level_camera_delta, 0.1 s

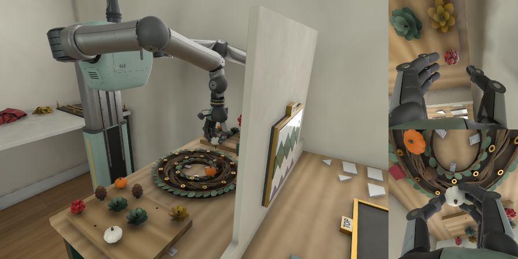R 95 359 865, 0 100 0, -62 0 78, 36, tips 0 -23 144, 23 18 145, 0 31 147, -23 19 145. L 386 390 1100, 0 100 -1, 78 0 63, 54, tips 0 36 145, 23 -35 146, 0 -35 147, -23 -35 146. Base. Camera 470, 0 34 94, 100 0 0

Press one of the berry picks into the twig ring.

R499525500500500500485t500525490i500492498m500473491r500489497 L499515500500500500501t500500500i500500500r500500500 B500500500
